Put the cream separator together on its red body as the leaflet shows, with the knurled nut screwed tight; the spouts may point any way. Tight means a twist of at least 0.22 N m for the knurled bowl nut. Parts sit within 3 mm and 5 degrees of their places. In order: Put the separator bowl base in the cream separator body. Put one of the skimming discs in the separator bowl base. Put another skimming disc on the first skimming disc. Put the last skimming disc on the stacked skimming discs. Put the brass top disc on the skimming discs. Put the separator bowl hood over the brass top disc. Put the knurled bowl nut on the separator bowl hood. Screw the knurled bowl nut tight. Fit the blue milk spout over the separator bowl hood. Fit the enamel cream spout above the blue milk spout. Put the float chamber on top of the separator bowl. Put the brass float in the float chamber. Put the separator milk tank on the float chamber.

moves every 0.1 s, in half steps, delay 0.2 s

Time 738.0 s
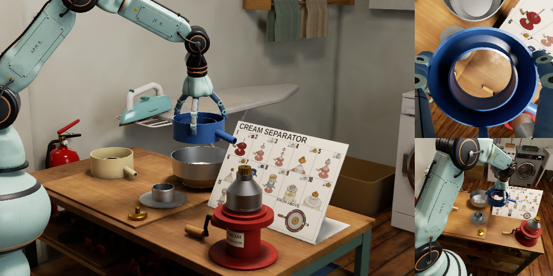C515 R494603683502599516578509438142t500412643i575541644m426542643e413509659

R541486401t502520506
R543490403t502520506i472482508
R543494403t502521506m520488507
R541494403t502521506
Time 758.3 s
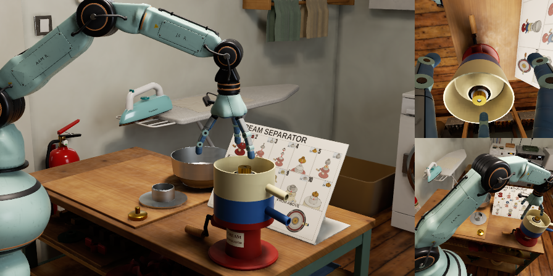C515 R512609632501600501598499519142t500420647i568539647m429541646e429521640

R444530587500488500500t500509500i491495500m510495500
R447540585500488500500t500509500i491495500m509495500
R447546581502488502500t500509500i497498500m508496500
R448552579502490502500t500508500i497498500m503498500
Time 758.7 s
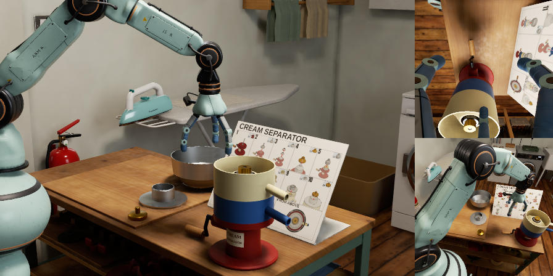C515 R499613652501600500596499528120t500427647i556532647m442533647e421514649

R450556575500490500500t500508500m503498500
R452560574500490500500t500499500i495497500m504498500
R452562576502490500500t500505500i486492499m514492499
R450562575502490500500t500499500i499500500m501499500
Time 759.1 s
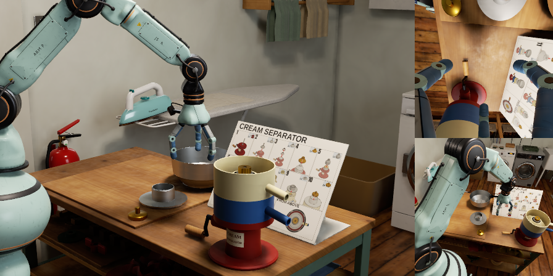C515 R488625669500600500593500536104t500439647i551529647m448530647e418512658

R450562575500488500500t500511500i491495500m509494500
R452562574500488500500t500501500i507504500m493504500
R452560574502490500500
R452560574502490500500
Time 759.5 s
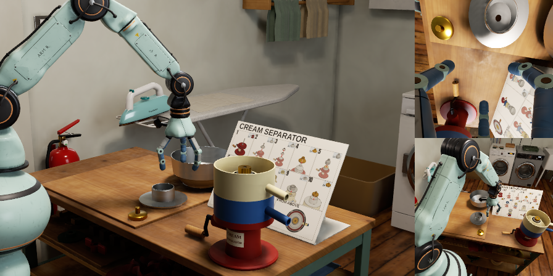C515 R477639686500600500590500544091t500442647i545526647m455526647e418516667

R456558566500490500500
R461552555500492500500
R474542539502496500500
R487530520502498500500
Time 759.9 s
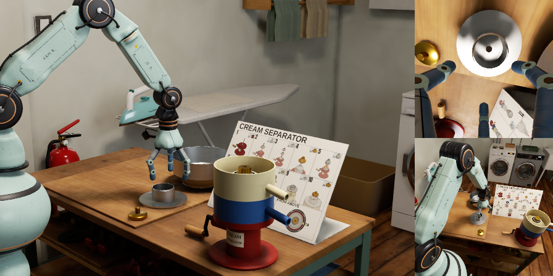C515 R467652702500600499586500550099t500442647i549528647m450529647e419521678

R495516507
hold
hold
R496518499t500507500i496498500m504497500
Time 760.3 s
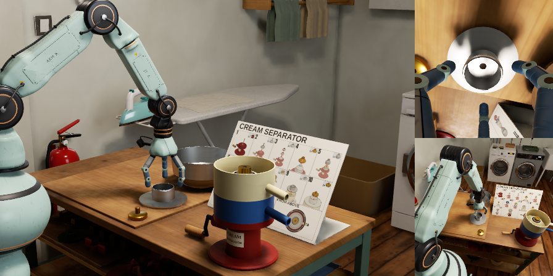C515 R464659707500600500585500552099t500442647i550529647m450529647e420525682

R492536499
R494536499t500505500i496498500m504497500
R498524500i496498500m505498500
R500512500i496498500m505498500
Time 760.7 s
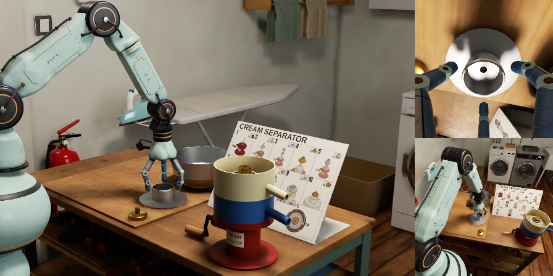C515 R463663707500600500585500552092t500447647i547527647m452527647e421528683

Ri496497500m505498500
Rt500504500i496497500m504497500
Ri496497500m504497500
Rt500505500i496498500m504497500
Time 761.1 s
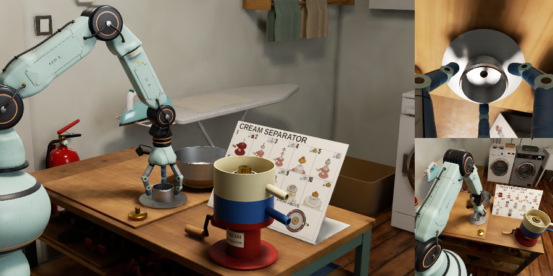C515 R462666707500600500585500552085t500448647i543525647m457525647e422530684

Rt500505500i495498500m504498500
Rt500505500i495498500m504498500
Rt500505500i499500500m500501500
Rt500502499i497499499m503499499
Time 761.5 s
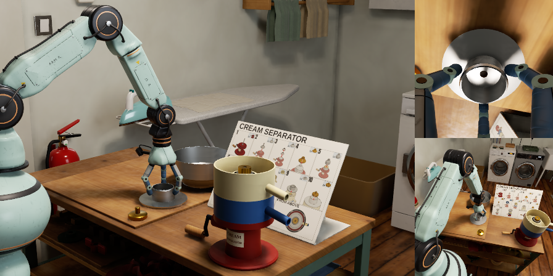C515 R462666707500600500585500552075t500454647i539522647m461522647e422530684

Rt500507498i491495498m509495498
Rt500511498i485491497m516491497
R500496500t500513498i483490496m517490496
R500490498
R505476493
R511460483
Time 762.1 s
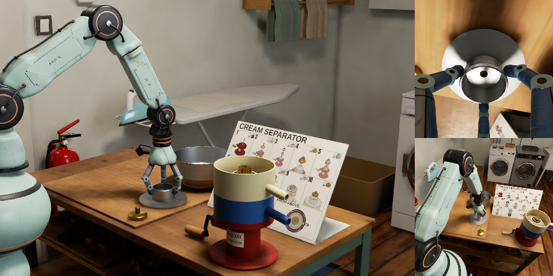C515 R462666707500600500585500552070t500457647i537521646m463522646e422530684

R524440463
R537428445
R542426436
R545426432
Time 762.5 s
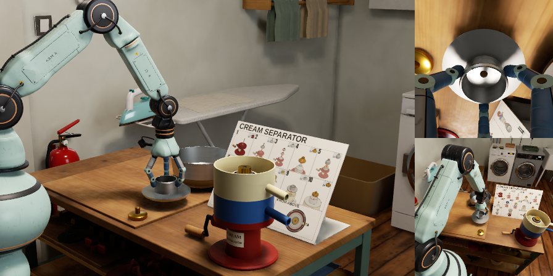C515 R466656701500600500585500552070t500457647i537521646m463522646e420524679

R545426432
R544428434
R544428434
R544428434
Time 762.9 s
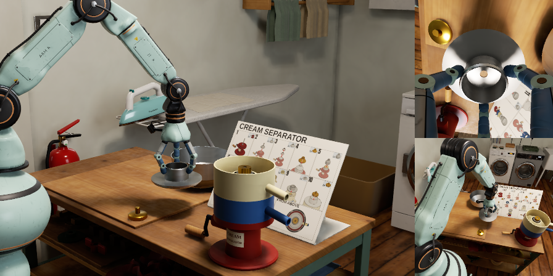C515 R476639686500600501585500552070t500457647i537522646m463522646e418516668

R545428432
R544430434
R544430434
R547430430498500500500
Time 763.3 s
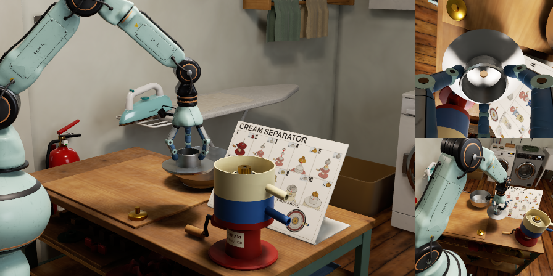C515 R486624672500600501585500552070t500457647i537522646m463522646e416511659

R547434428
R550440427
R550448423
R553454419
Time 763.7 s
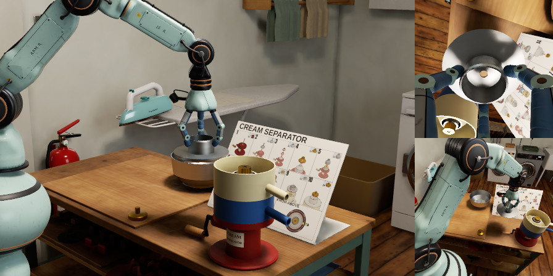C515 R496609656500600501585500553070t500457647i537522646m463522646e417511652

R555468417
R558478414
R558488412
R558494414
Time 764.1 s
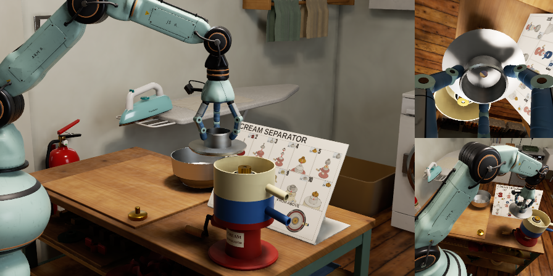C515 R508601638499600501585500553070t500457647i537522646m463522646e423515644

R553500419
R545504430
R531508452i483492496
R518510472
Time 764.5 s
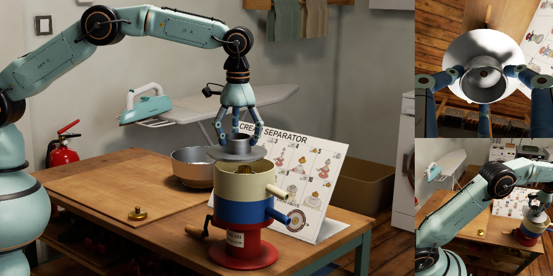C515 R520600619499600501585500553070t500457647i537522646m463522646e433528634

R508506489
hold
hold
hold
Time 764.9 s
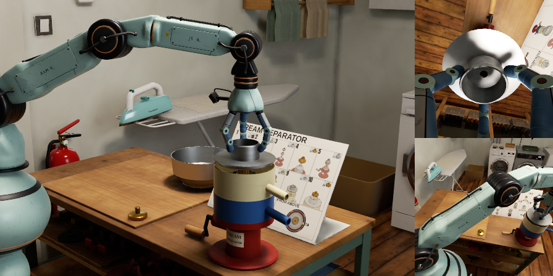C515 R523602614500600501585500553070t500457647i537522646m462522646e438536630

R500506502
R500516502
R500520502
R500516500
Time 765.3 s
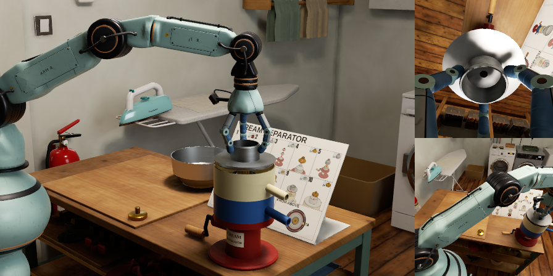C515 R523603614500600500585500553070t500457647i537522646m462522646e438536630

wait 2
R500502500t500509498i488493497m513493497
Rt500503500i496498500m504498500
Rt500499500i501501500m499501500
Rt500497500i503502500m497502500
Rt500495500i504502500m496502500
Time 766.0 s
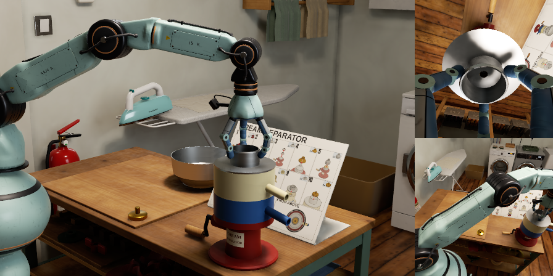C515 R523606614500600500585500553072t500456647i538522647m461522647e438537630

Rt500491500i507504500m493504500
Rt500494500i505503500m495503500
hold
Ri501500500
hold
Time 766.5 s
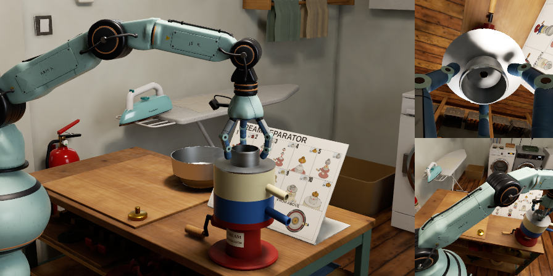C515 R523606614500600500585500553087t500448647i544526647m456526647e438537630

R500496500
R500482500
R500468500
R500468500
R498474500
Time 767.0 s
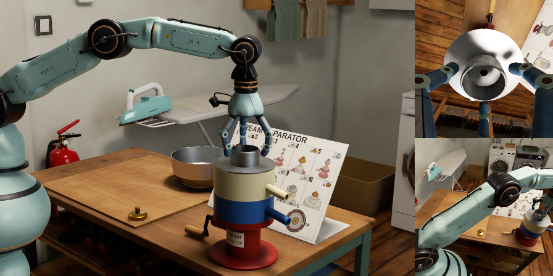C515 R523603614500600500585500553088t500448647i545526647m455526646e438536630

R500486500
hold
hold
R486492510500502500500t500506500i495497500m505497500
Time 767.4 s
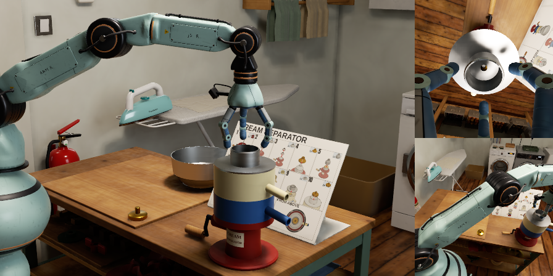C515 R523599614500600500585500553088t500448647i545526647m455526646e438536630

R468484524t500512500i490494500m511494500
R443486542500504500500t500512500i490494500
R425496553500506500500t500512500i490494500m510494500
R418512558500508500500t500512500i490494500m510494500
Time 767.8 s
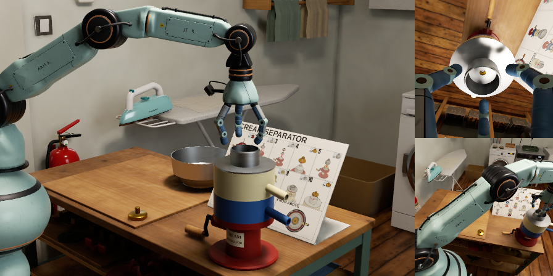C515 R519597618500600500586500551073t500456647i539523647m461523647e435530632

R421528557500508502500t500511500i490494500m510494500
R425544555502506502500t500503499i497498499m503498499
R429554552502506502500t500507498i491495498m508495498
R432560550t500502499i498499499m502499499
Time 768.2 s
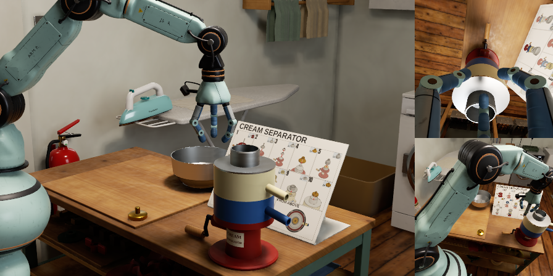C515 R501601631500600500589500546047t500470647i528516647m472516647e420513640

R434564549500504500500t500507498i493496498m507496498
R436566547500506500500t500499501i500500501m500500501
R437568545500506502500t500502500i497498500m503498500
R439568545502506500500t500497502i503502502m497502502
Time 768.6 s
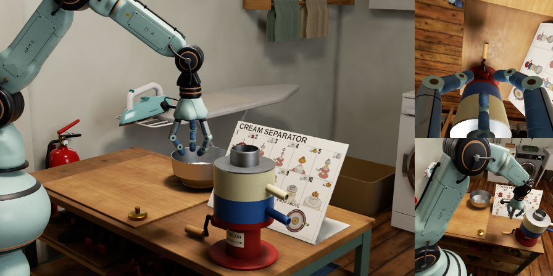C515 R486615642500600500590500543036t500474645i522513645m477513645e413507645

R439570545502506500500i502501501m499501501
R437570545t500498501
R436570547500504500500
R438568547500506500500
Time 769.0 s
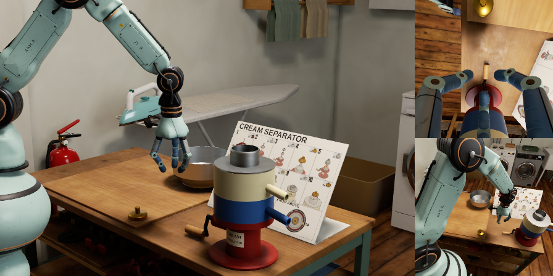C515 R472631652500600500592500539039t500472647i524514646m476514646e411506650

R436570547502506500500
R437570545502506500500
R439568543
R445564540500504500500
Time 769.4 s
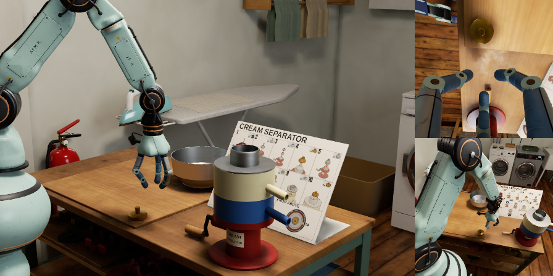C515 R458646662500600500594500535040t500472647i524514647m476514646e413509656

R454556534
R468542522502502500500
R484530512502502500500
R495516505
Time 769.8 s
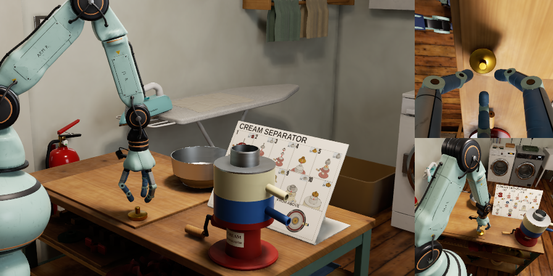C515 R447660670500600500595500532040t500472647i524514647m476514646e418515664

hold
hold
hold
R496510499t500506500i496498500m504498500
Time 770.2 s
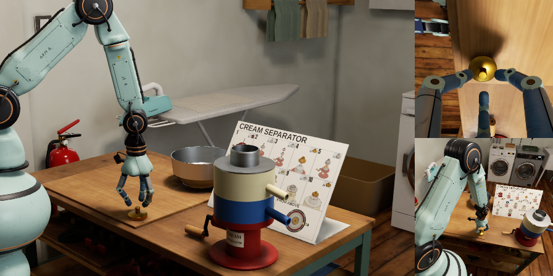C515 R446662671500600500595500532040t500472647i524514647m476514646e420517666

R494522501
R494524501t500506500i496498500m504497500
R498516500t500506500i496498500m504497500
R500508500t500505500i496498500m504497500
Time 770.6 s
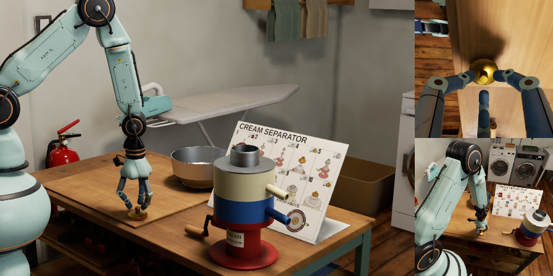C515 R445666671500600500595500532032t500477647i521512647m479512647e422519667

Rt500506500i496497500m504498500
Rt500506500i496497500m504498500
Rt500506500i496497500m504498500
Rt500506500i495498500m504498500
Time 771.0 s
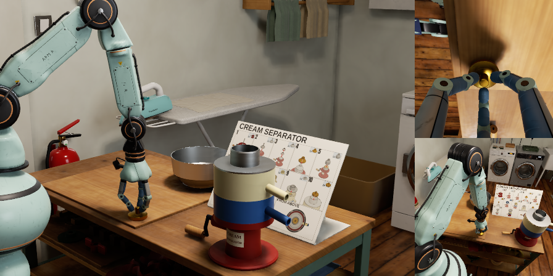C515 R445667671500600500595500532021t500483647i517510647m483510647e423521667

Rt500506500i495498500m504497500
Rt500501500i499500500m505497500
Rt500503498i496497498m504498498
Rt500505497i493496496m506497496
Rt500504498i495497497m504498497
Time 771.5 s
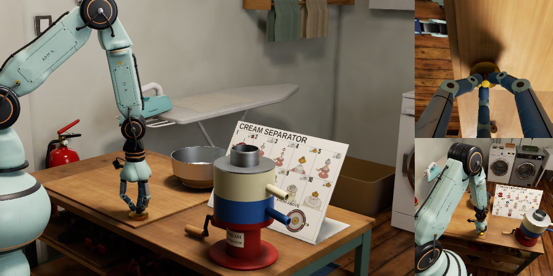C515 R445667672500600500595500532012t500489648i514508648m486508648e423521667

R502496498
R509478493
R518456487
R536438473
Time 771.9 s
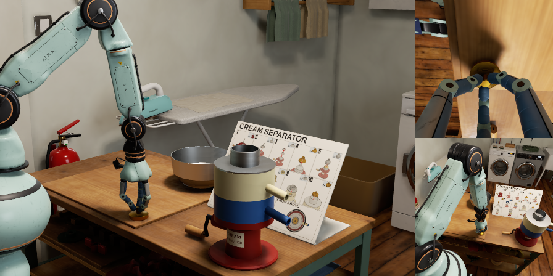C515 R445667671500600500595500532012t500489647i514508647m487508647e423520667

R555428460
R564426453
R566428453t500504497i494497497m505497497
R566426453m506497497
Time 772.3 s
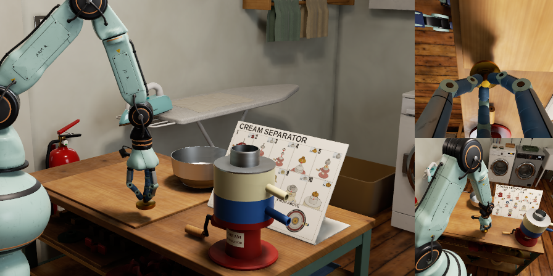C515 R453654666500600501595499532012t500489647i514508647m487508647e417513660

R564426453t500505498
R564428453
R566428451
R566428453
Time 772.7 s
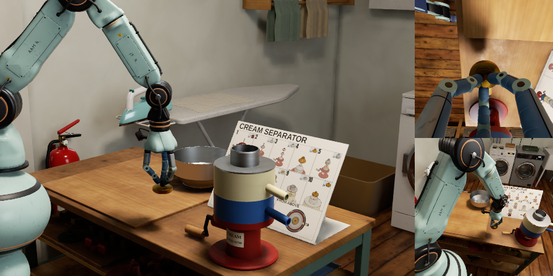C515 R467638655500600501595500532011t500489646i513508646m487507646e413508652

R566426453498500500500
R566428453
R564428453
R564428453
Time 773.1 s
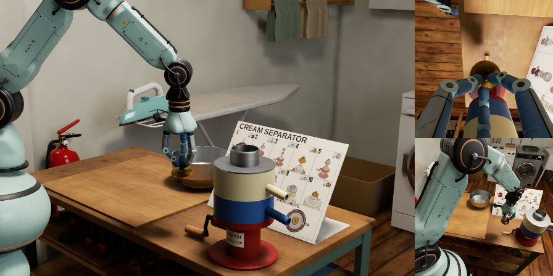C515 R482621644500600501595500532011t500490647i513508647m487508646e413507647

R566428451
R568432452
R570434450
R573442448
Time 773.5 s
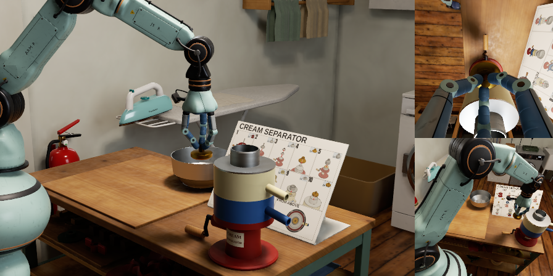C515 R496605634500600500595500532011t500490647i513508647m487508646e416509642

R575450445
R575472447
R570492450
R550508465
